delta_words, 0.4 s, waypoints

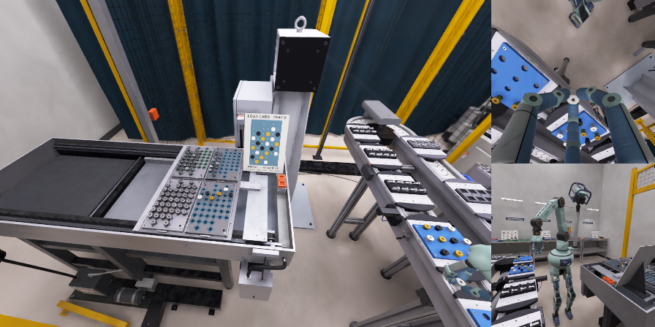R 549 529 140, 1 100 -1, -20 1 98, 12, tips 0 -14 145, 12 7 145, -13 7 145. Base. Camera 626, 0 66 75, 100 0 0

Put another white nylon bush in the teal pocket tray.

R left 121 down 1 away 88 ccw 10 tipleft 1 close 12t500518490i477487484m523487484 B500500500
